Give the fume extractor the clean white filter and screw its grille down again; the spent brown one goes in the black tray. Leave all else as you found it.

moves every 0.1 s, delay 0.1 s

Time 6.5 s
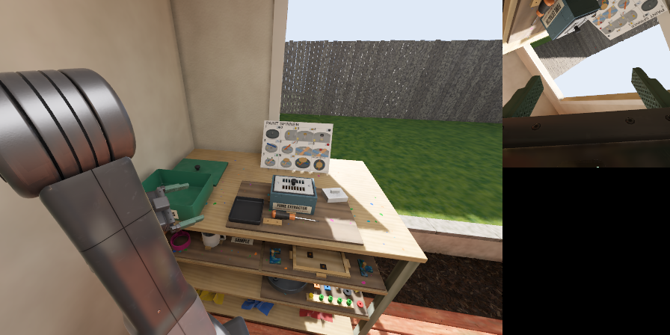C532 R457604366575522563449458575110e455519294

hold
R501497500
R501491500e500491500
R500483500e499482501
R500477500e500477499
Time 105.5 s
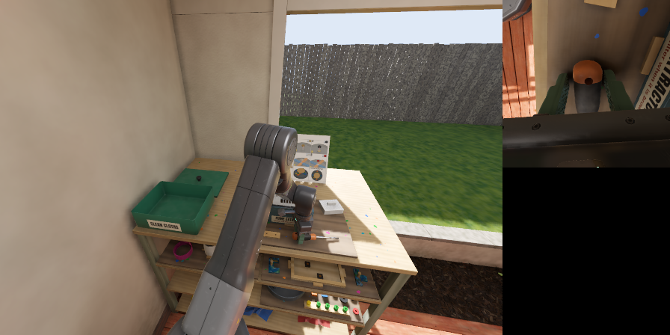C532 R552680392500600501492499600043e511550349

R500500499
hold
hold
hold
R499494499
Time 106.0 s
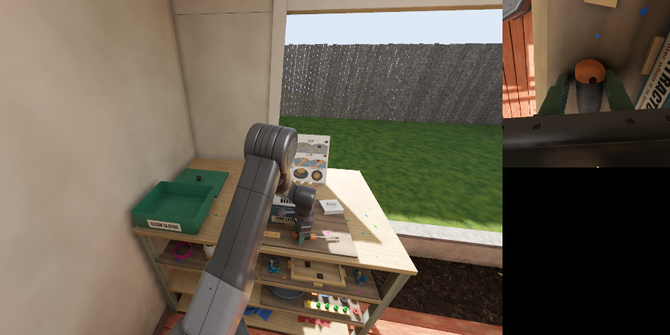C532 R552681392500600501492499600043e511550349

R500487498
R500478498500501500500
R499471499500503500500
R499464503502513500500
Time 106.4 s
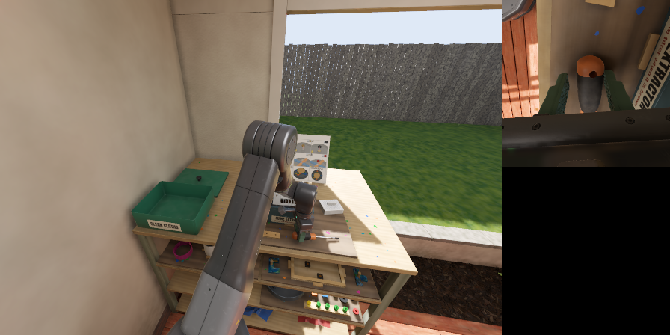C532 R552676392500600501492499600043e510547346

R499460505504525499500
R499460507506536499500
R499463510507543499500
R498469515508546501500
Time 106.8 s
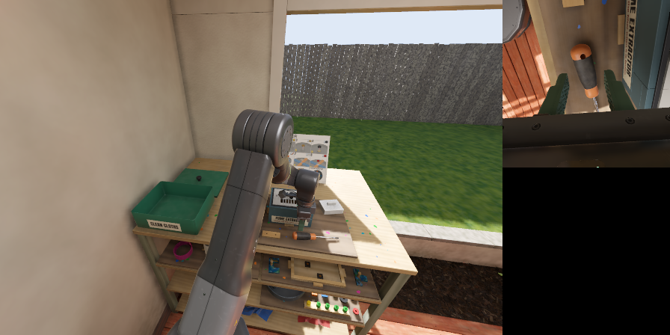C532 R552660395502600506526494596043e506539338

R497475521510546502500
R496483528511546503500
R495489534511547504500
R494492537511547506500
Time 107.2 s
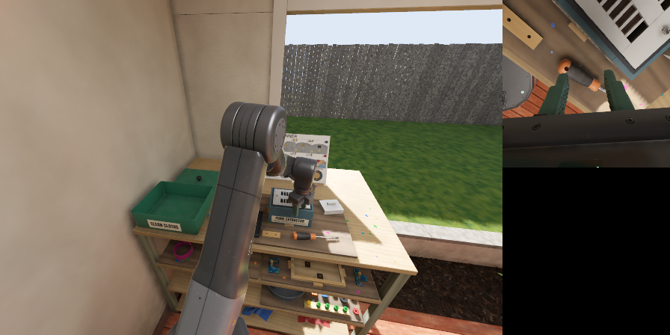C532 R551649402507599515575485564043e501536335

R494492538512546507500
R494495538513545508500
R495498538513544509500
R497505531510533507500
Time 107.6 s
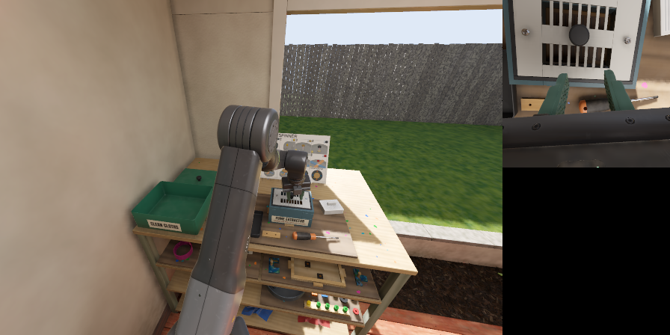C532 R549646420513596526599490491043e499538340

R500511521507519504500
R501514511503509502500
R502512506
R501510503
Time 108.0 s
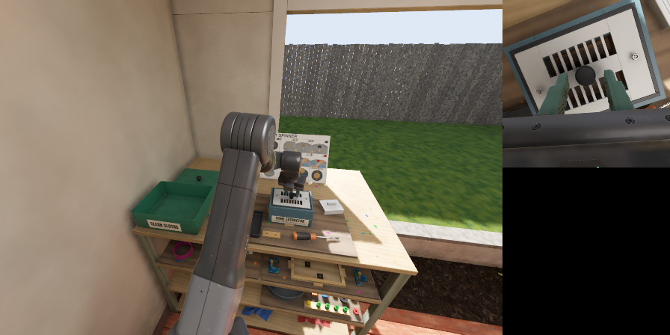C532 R548649430515594531591499458043e499543346

R501508501501500500500
hold
R500501499
hold
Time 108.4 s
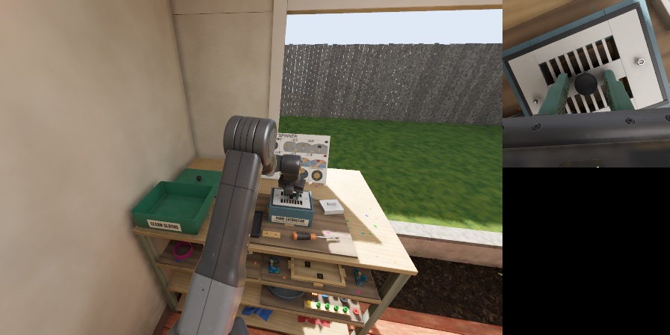C532 R549654432515594532590500457043e500546349

hold
R499499498500500500460
R499499498500500500460
R500498499500500500460
R500498499
R500499498500500500465
hold
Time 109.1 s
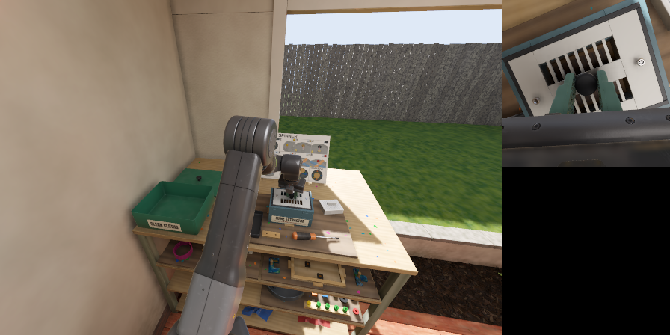C532 R549654432515594531590500457026e500546349

hold
R499499499
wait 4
R500497499
R500495499
R499492499
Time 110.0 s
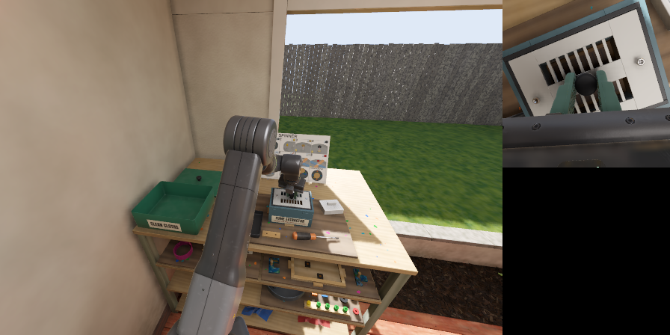C532 R549654432515594531590500457025e500546349

R499491499
R500492499
R500493498
R500494498
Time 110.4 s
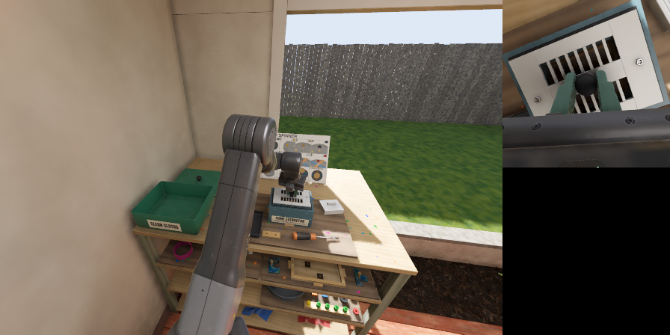C532 R549651432515594531590500457025e500545348

hold
R499497499
R499498499
hold
hold
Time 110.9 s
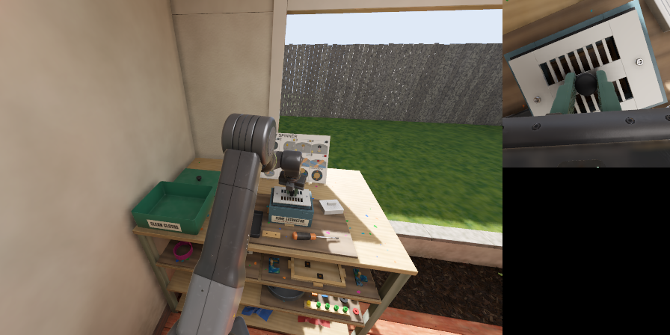C532 R549650432515594531590500457025e499544347

R496493501500499500500
R491486505500497500500
R477484515500494500500
R462489525499490500500
R452494532499487500500
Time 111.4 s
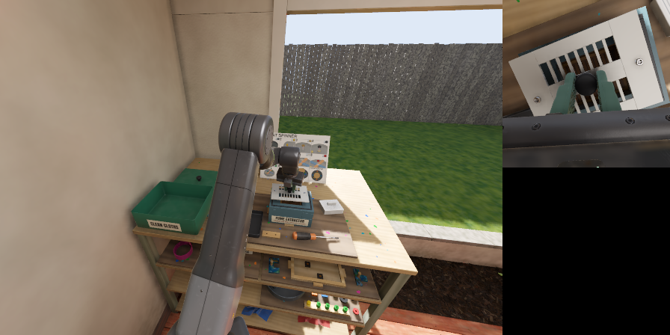C532 R544646435514594532592500461025e497543347

R451497533500487500500
R451499532500487501500
R451499532500487501500
R451500532501487500500
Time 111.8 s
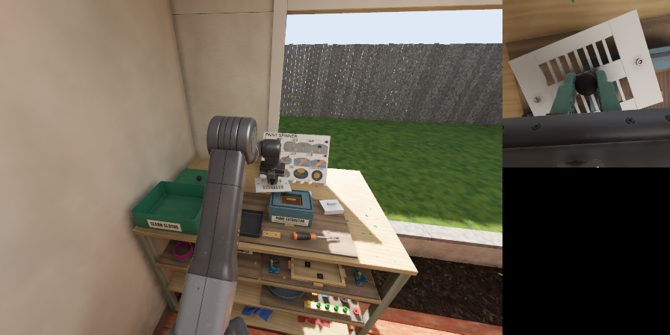C532 R524645449507594532598499479025e489547353

R452502532501487500500
R460517527501486500500
R470535520501486500500
R479548513501487501500
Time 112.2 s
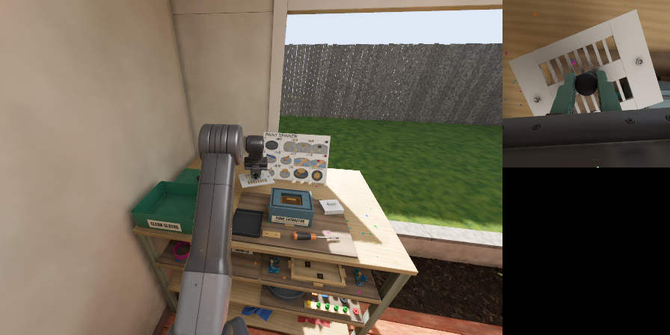C532 R505648463501594533600499499025e482555361

R484551508501488501500
R491543504501492500500
R496532501501496500500
R498522499
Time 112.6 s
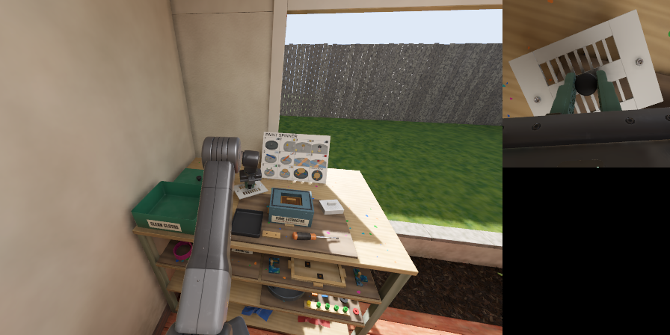C532 R497669468495594534599500516025e480566369

R499517499
R500512499
R500508499
R500504498
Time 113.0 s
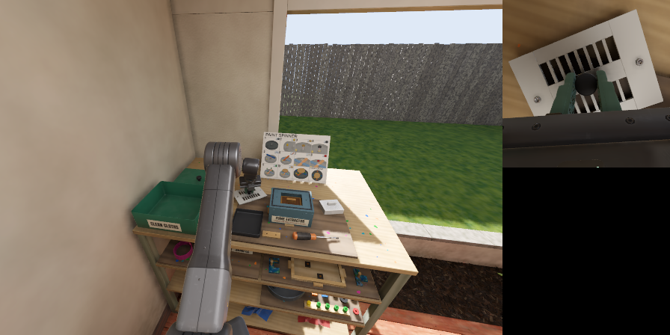C532 R497677468494594534599500517025e480571372

R500503498
hold
hold
R499500499500500500533
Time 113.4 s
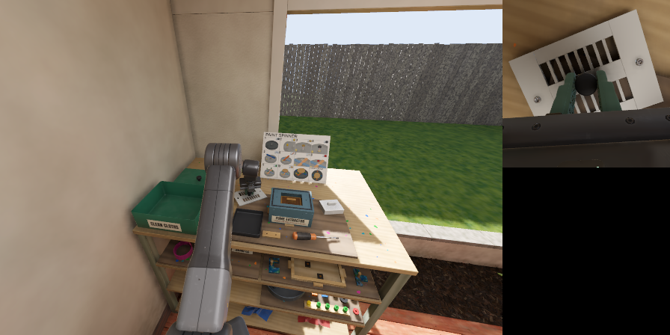C532 R497679468494594535599500517025e481572373

hold
hold
hold
hold
R500498498
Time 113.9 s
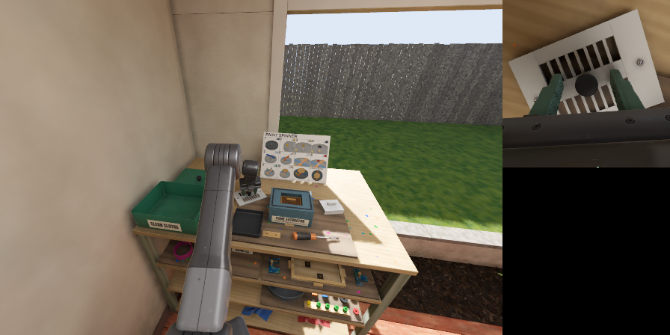C532 R497679468494594534599500517058e480572373

hold
hold
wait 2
R500498499
R500493497
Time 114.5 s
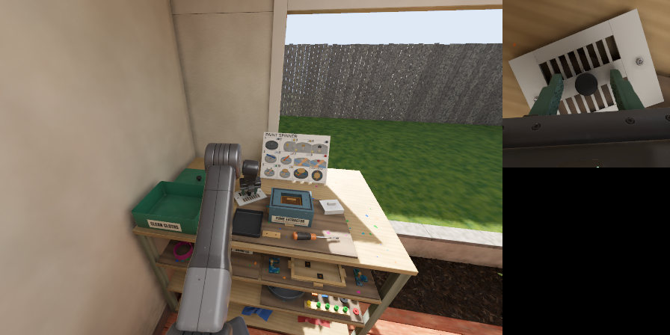C532 R497679468494594534599500517058e480572373

R501486494
R502475491500501500500
R505466489500502500500
R509457488500504500500
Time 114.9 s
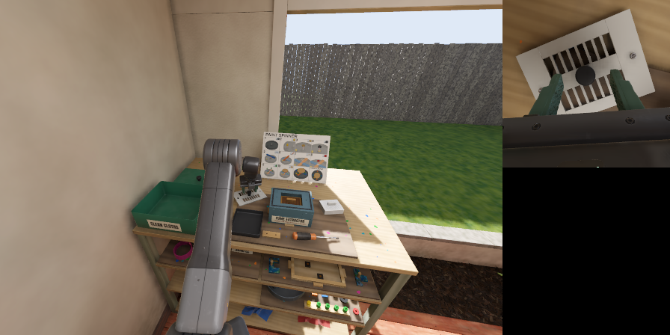C532 R498674466494594534599500516058e481568370

R514451486500506500500
R523455482500507500500
R532465476499507500500
R540479471499508500500
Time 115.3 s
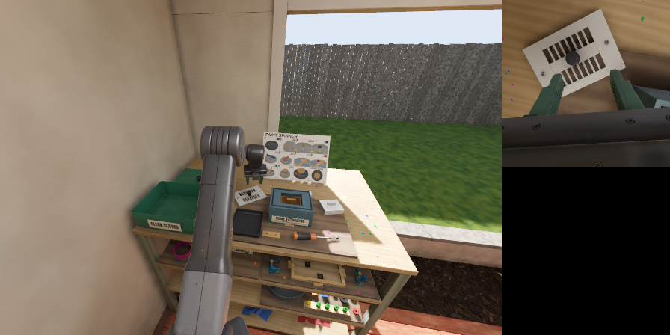C532 R506653459498594535600500507058e483555361

R544489467500508500500
R546495466500507500500
R546495466500507500500
R546496466500507500500
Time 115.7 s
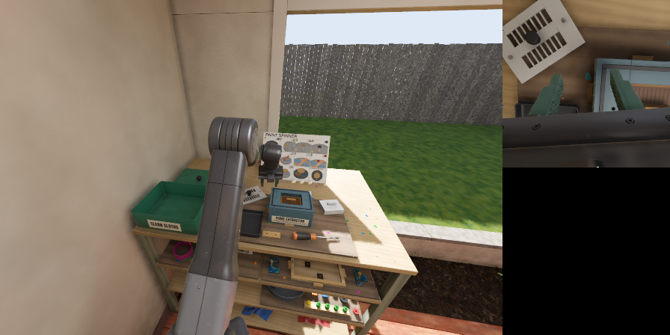C532 R525649446501594535600500496058e491547353

R546496466500507499500
R542501470500506499500
R535507475500506500500
R523515486500504500500
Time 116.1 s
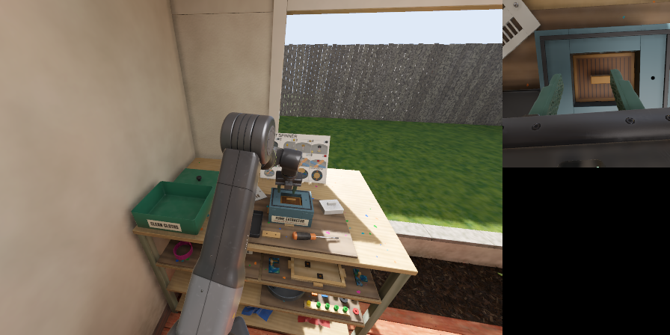C532 R544649433505594535599500486058e499543347

R510520495
R502521500
R500518502
R500513502
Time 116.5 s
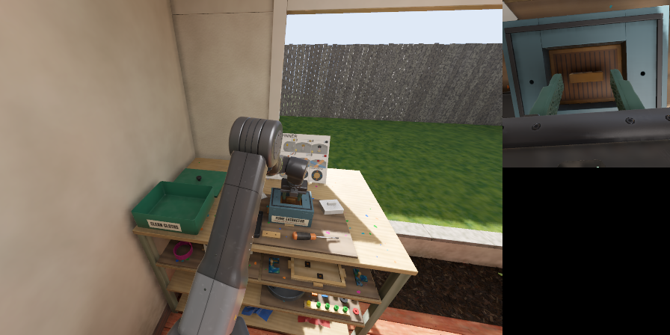C532 R548657431505594534599500484058e503546348

R499509501
R499504499
hold
hold
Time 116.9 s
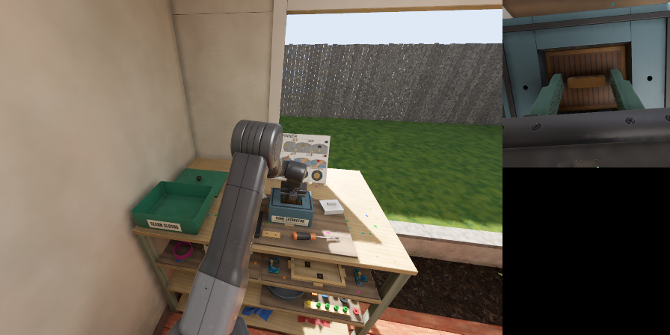C532 R548661432506594534599500484058e504549351

R500499499500500500494
hold
hold
R499499499501500500494
hold
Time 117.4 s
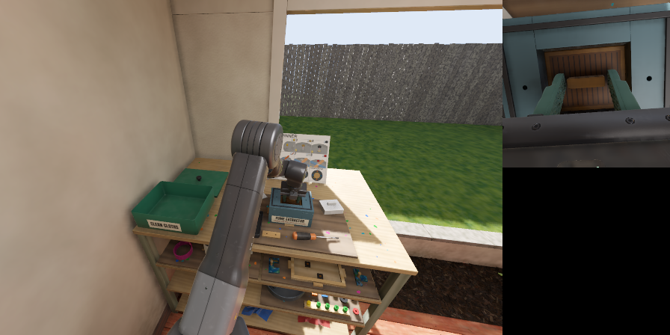C532 R549661432506594534599500484052e504549351

R499499499500500500494
hold
hold
hold
R500499499500500500494
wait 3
R499495499
R499491499
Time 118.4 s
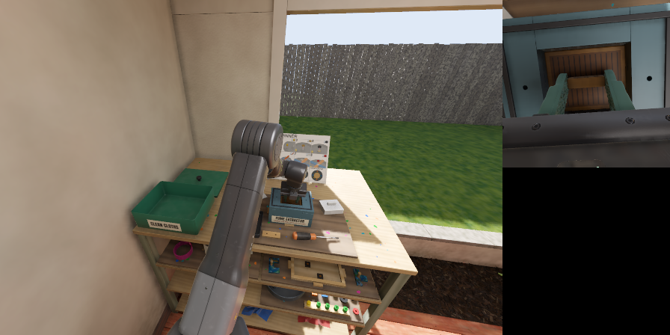C532 R549661432506594535599500484044e504549351

R499482499
R500474498
R500469498
R499462498
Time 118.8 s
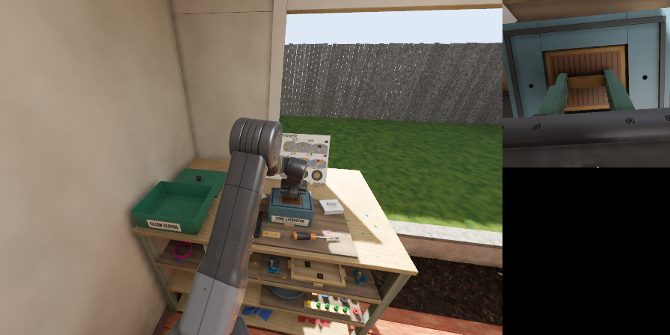C532 R548656431505594534599500484044e503546348

R493461497500496499500
R485466494498490499500
R470488490495479499500
R456501487494468499500
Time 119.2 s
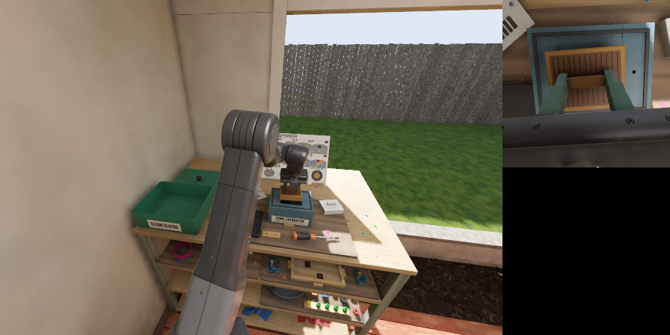C532 R546642431504594534600499491044e500540343

R447505484494462499500
R445503482495461500500
R445504482497461501500
R446504481498460502500
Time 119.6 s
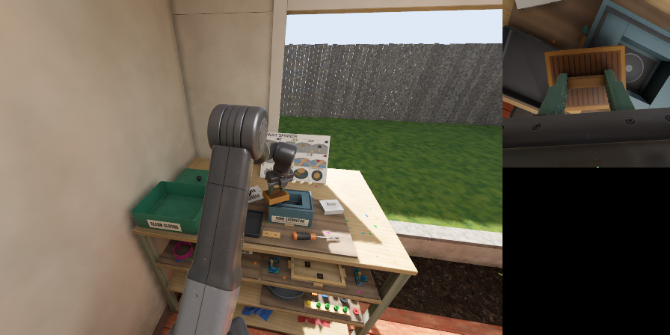C532 R525643425491597524591499542044e494537340

R449507481500460503500
R452512482501460505500
R461525484502461506500
R472538487504464506500
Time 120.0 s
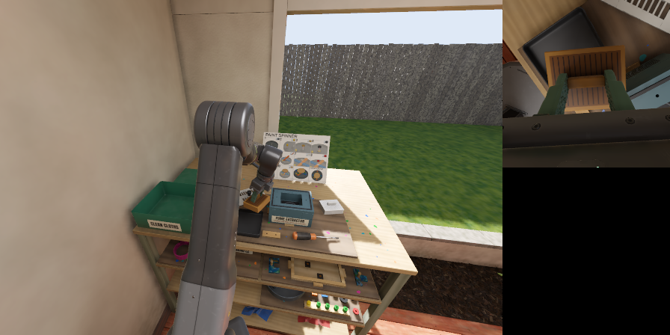C532 R503646418475596513552502585044e488536340

R483538491503475504500
R492528495502488502500
R497518497501496501500
R500512498
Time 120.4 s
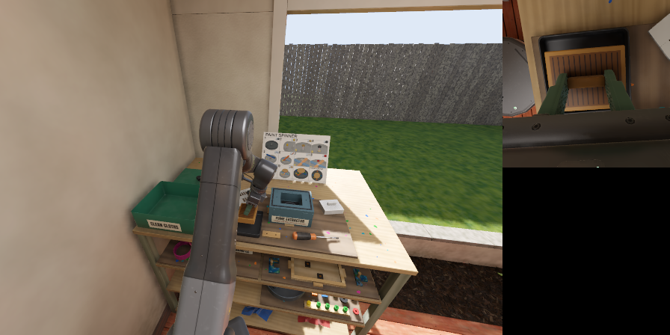C532 R495661414466594506517500599044e488542347

R500507499
R500502499
hold
hold
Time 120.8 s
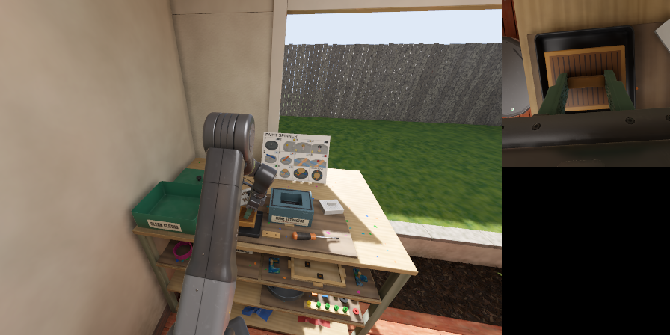C532 R495665414465594506516500599044e489544350

hold
R500503499
R500509499
R500512499
R499512499
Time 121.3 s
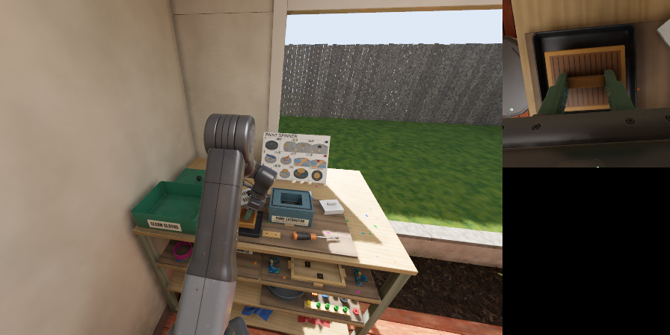C532 R495667414465594506516500599044e489545351

R499511499
R499508499
R500505499
R500502499
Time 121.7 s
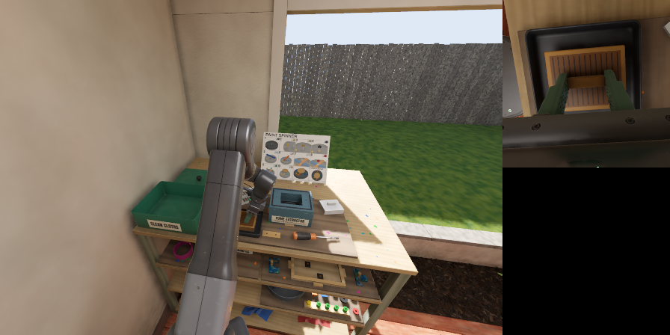C532 R495672414465594506516500599044e490547353

hold
hold
R499499498500500499515
hold
R500499498500500500500
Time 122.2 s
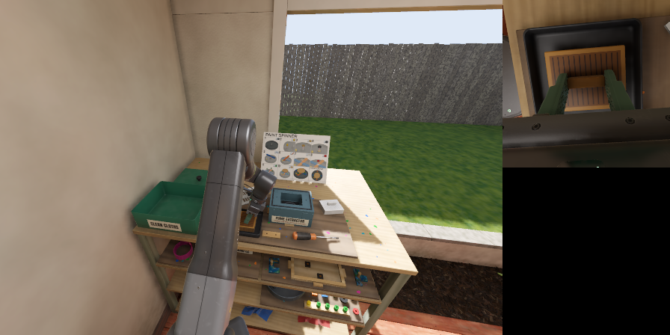C532 R495673414466594506516500599044e489548354

R500500499
hold
R499499499
hold
hold
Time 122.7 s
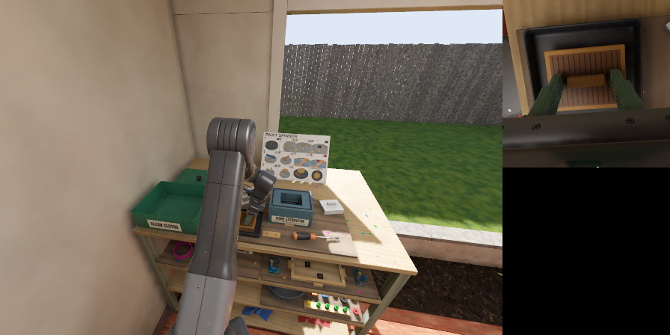C532 R495673414466594506516500599059e489548354

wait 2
R500498499
R503492498
R506485498500501500500
R510476499500503500500
R515469500500505499500
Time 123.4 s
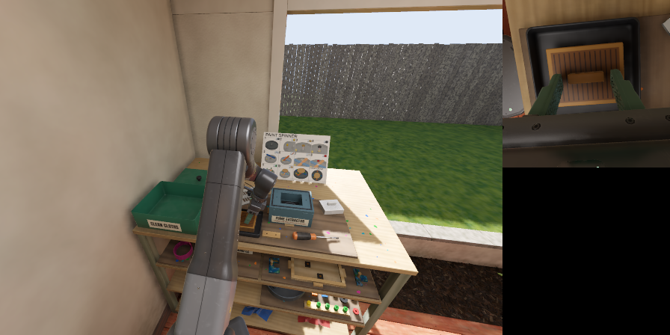C532 R496670414466594506517500599059e490546352

R523461502499510498500
R531458504499514498500
R539463505499517497500
R546472507499519497500
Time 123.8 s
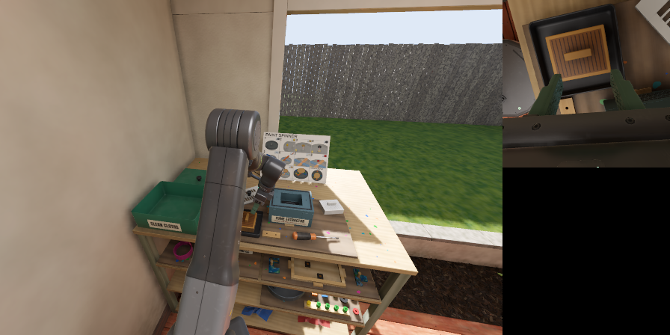C532 R506655415469595509530501595059e492540345

R551484509499519498500
R554494509500519498500
R556499509500518498500
R555499509500518499500
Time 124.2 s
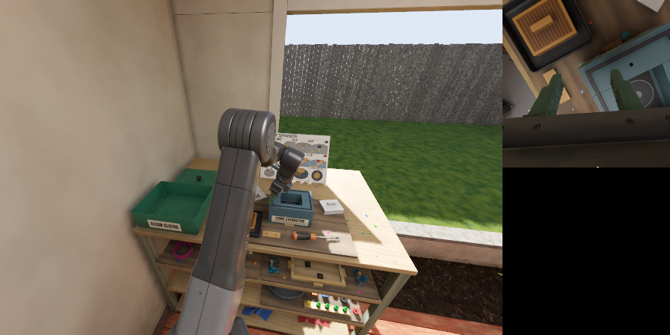C532 R524647419474596515553501585059e500541343

R555499509501518499500
R555500508501518499500
R555500508502518499500
R555499509502518500500
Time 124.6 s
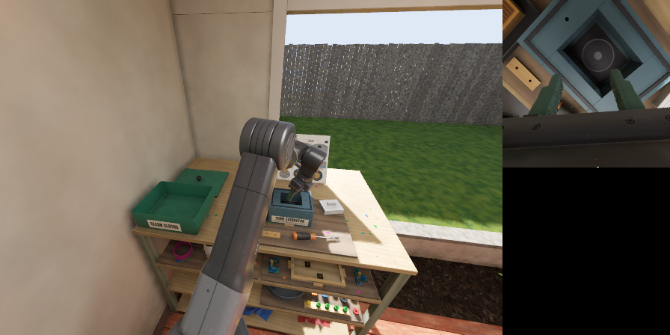C532 R548647423481596521574500568059e511547346

R555498509502518500500
R556499509502518500500
R555501509503518501500
R555503509503518501500
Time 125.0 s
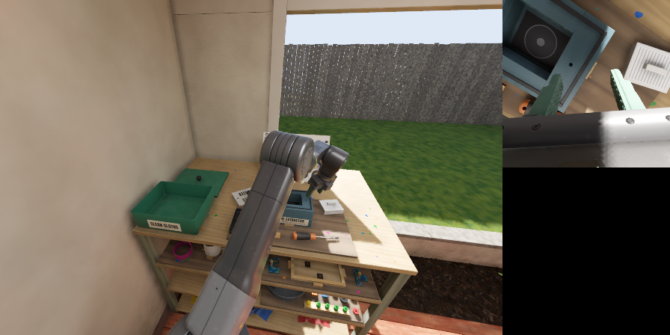C532 R575647428488595528590499543059e522556349

R553510509503518501500
R548517509504518501500
R536522508503514501500
R522521507502509500500
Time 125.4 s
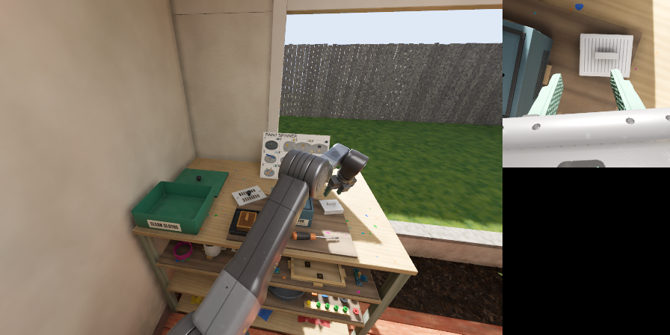C532 R598652432494594535599500517059e534571352

R510516505
R502510503501501500500
R499505501
hold
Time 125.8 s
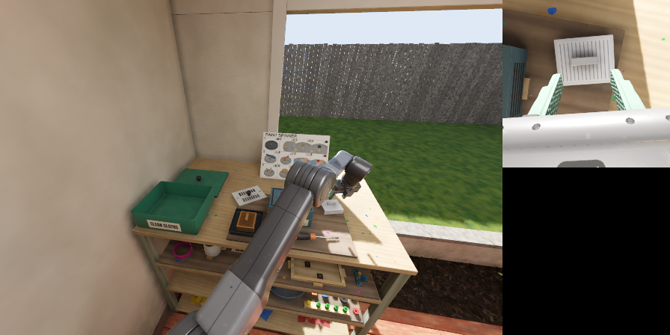C532 R604659435497593537600500509059e538579354

hold
hold
R498508504
R497518508
R497524509
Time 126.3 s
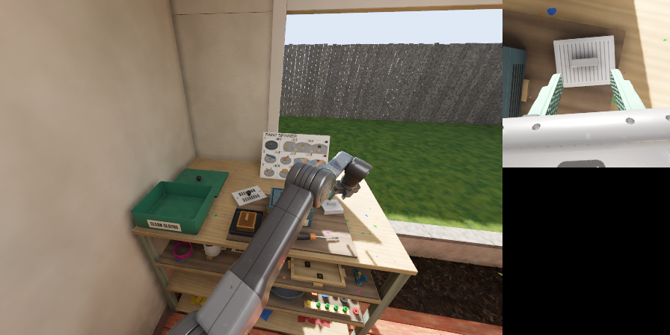C532 R604661436497593537600500509059e538581355

R498522508500501499500
R498518506
R498513505
R499510503
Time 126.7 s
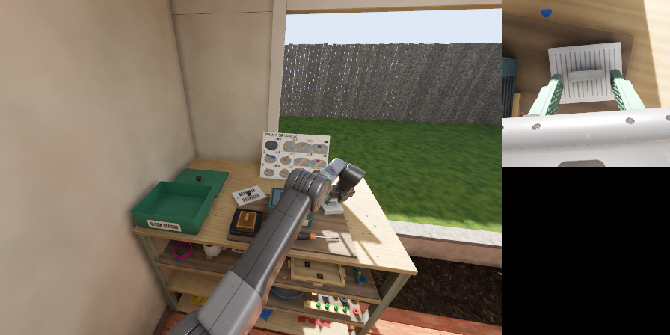C532 R603670439497593537600500508059e538588358

R499507502
hold
hold
hold
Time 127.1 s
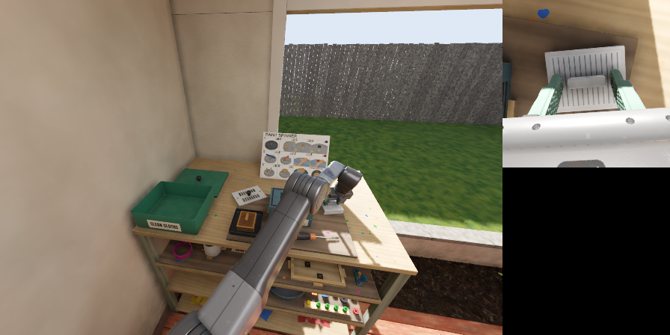C532 R603674441497593537600500508059e538590360

R500499499500500500494
hold
hold
R499499499501500500494
hold
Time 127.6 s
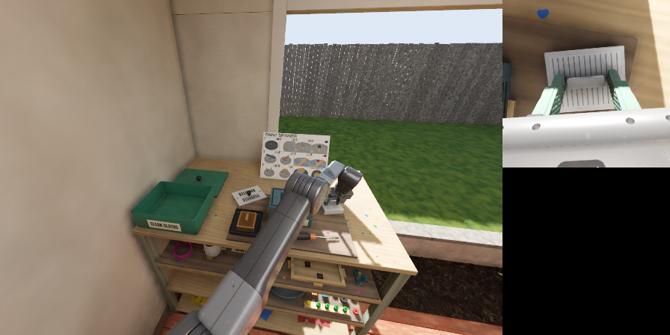C532 R603674441497593537600500508053e538591360

R499499499500500500494
hold
R499499499500500500494
hold
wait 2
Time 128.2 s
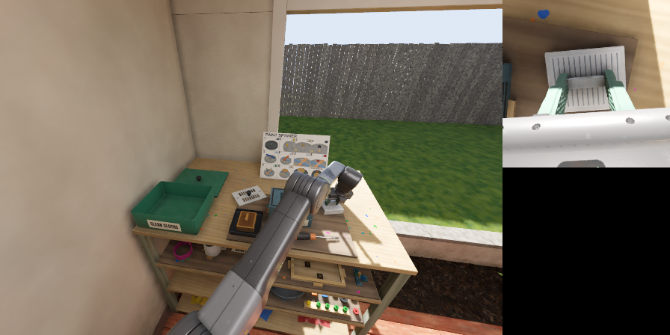C532 R603674441497593537600500508044e538590360

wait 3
R499497499
R499492499
R499482499
R497473498500501500500
R493462497500502500500
